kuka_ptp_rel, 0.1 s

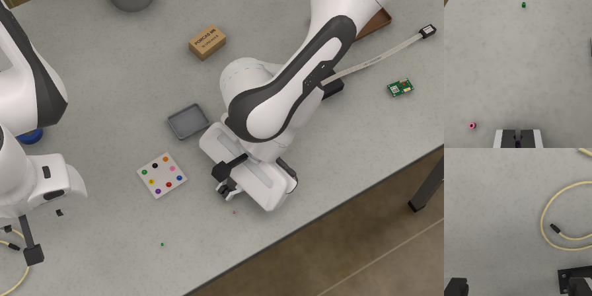R joints -1 -12 -14 164 -3 26 -175, 413 -445 154, 4 2 -100, -29 -96 -3, 80. L joints -5 70 59 107 66 -13 44, 518 -113 17, 10 -72 -69, -99 -14 0, 4. Camera 913 -440 1248, -35 27 -90, 59 81 2

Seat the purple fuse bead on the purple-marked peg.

L: PTP_REL {A1 0.29, A2 -0.82, A3 -0.15, A4 0.16, A5 0.40, A6 0.28, A7 0.41}
L: GRIP(4.4)
